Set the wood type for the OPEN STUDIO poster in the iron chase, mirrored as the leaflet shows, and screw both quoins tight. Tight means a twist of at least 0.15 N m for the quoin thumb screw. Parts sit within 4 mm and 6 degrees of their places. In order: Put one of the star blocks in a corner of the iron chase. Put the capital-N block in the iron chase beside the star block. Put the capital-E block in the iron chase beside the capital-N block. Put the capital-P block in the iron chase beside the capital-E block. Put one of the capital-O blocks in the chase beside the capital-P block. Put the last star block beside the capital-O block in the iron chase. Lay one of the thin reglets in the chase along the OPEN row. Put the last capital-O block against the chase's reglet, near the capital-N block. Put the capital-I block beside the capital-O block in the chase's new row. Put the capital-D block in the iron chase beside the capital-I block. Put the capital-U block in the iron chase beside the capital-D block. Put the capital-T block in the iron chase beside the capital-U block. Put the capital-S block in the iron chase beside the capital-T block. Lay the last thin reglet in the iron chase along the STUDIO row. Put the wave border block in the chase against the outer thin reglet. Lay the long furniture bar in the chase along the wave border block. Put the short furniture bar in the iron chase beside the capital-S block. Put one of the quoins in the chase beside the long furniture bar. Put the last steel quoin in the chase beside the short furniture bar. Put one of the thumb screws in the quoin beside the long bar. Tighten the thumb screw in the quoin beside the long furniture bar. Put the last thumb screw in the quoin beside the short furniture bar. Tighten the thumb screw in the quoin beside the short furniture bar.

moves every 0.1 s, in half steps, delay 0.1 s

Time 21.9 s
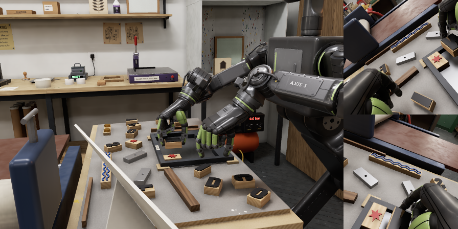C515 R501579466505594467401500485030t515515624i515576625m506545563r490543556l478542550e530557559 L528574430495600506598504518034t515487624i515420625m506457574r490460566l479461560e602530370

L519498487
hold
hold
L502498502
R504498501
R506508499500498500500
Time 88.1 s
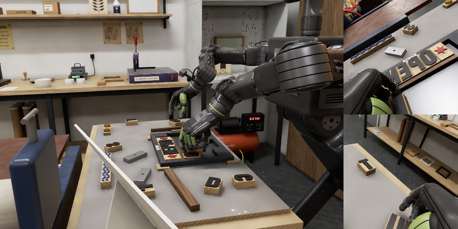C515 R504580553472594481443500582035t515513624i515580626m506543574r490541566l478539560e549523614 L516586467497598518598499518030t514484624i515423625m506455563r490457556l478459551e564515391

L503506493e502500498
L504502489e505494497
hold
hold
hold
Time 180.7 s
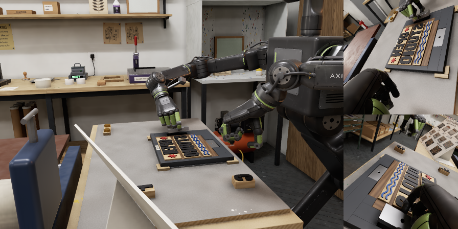C515 R506585510527596491517486403013t517527607i518566607m506544563r490542557l478541551e534536594 L543569427500600500582500443021t516478607i517429608m506456574r490460566l479461559e623516367

R492504501
R492500499499500504500
R498500500498500510500
R501502504498502512500
R500500510499502508500
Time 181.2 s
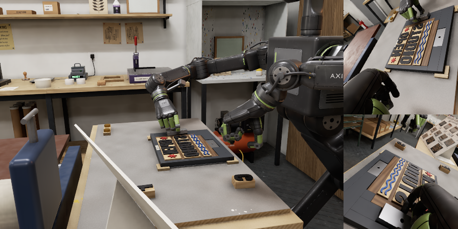C515 R505588510524597491518486403013t518527607i518566607m506544563r490542557l478541551e534537593 L543569427500600500582500443021t516478607i517429608m506456574r490460566l479461559e623516367

R498498510503500505500
R501500506513500505500i501491497m500501499r500501499
R502500502519500506500
R502500502517500505500
R502500502512500502500i501489495
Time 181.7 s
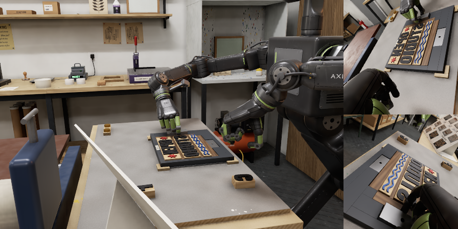C515 R505588510519598498518495402013t518528606i518567608m506545563r490543556l478542551e533535594 L543569427500600500582500443021t516478607i517429608m506456574r490460566l479461559e623516367

R502498502506500501500
hold
hold
R501500504t500505498i501494498
Rt500501500i500499500
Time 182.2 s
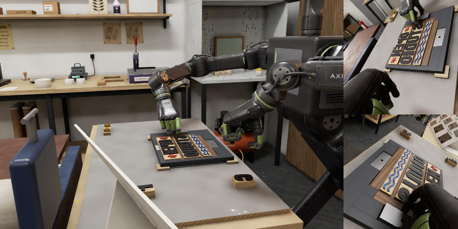C515 R505588510517598503519500402013t517528606i517566608m506545563r490543556l478542551e532534592 L543569427500600500582500443021t516478607i517429608m506456574r490460566l479461559e623516367

Rt500498500i500502500
Rt500496500i500504500
Rt499495500i499505500
hold
hold
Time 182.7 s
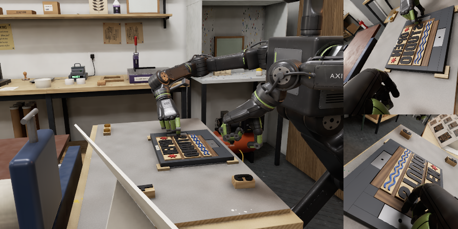C515 R505589511517598503518500402019t517524606i517570608m506545563r490543556l478542551e533534593 L543569427500600500582500443021t516478607i517429608m506456574r490460566l479461559e623516367

Rt500499500i499503500
hold
Ri499503500
R502498498
R502494500
R502488500
R502476500m500499502r500499502l500499502e498482502
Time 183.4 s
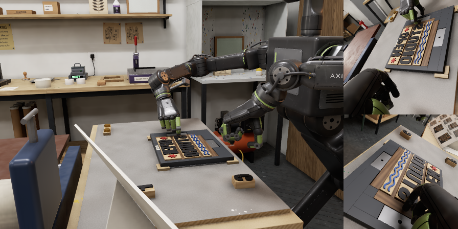C515 R505588511517598503518500402022t516522606i516573608m506545563r490543556l478542551e532534593 L543569427500600500582500443021t516478607i517429608m506456574r490460566l479461559e623516367

R502466500i500499500m500499506r500500504
R500456502i500498500m500498507r500499503l500498505
R493454505500506500500m500499507r500498506l500499503
R478458508500516502500m500500505
R457470512499528504500m500501504r500499505l501500502
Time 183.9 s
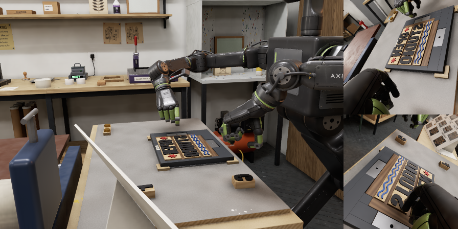C515 R504579511517598503517500401021t516522606i517572608m506543570r490541561l478539556e532529593 L543569427500600500582500443021t516478607i517429608m506456574r490460566l479461559e623517367

R435484520499542504500r500500502
R420494526501554506500m500500501r500500502
R409498528502562509500l500500502e504486509
R403498529502566509500e500482502
R401498528502566509500e493480493
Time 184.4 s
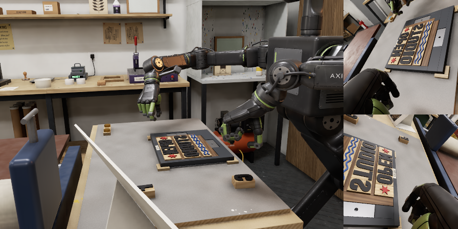C515 R483576516512599497469501405021t516522606i517571608m506544574r490540566l479539558e533526596 L543569427500600500582500443021t516478607i517429608m506456574r490460566l479461559e623516367

R402498526504566509500
R400496526504568509500
R398500526505568507500
R400506526507566505500
R406512525507564505500
